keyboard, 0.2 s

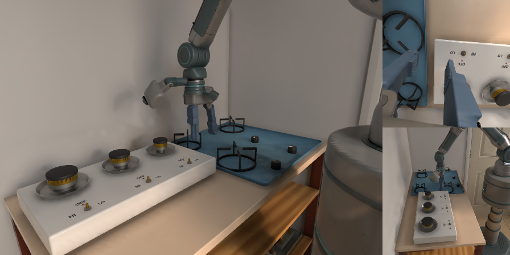R 10 251 755, 1 100 -8, -83 -3 -55, 57. Base. Camera 387, -1 28 96, 100 3 0

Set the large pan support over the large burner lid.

> d34 f10 w2 i1 e8 x36
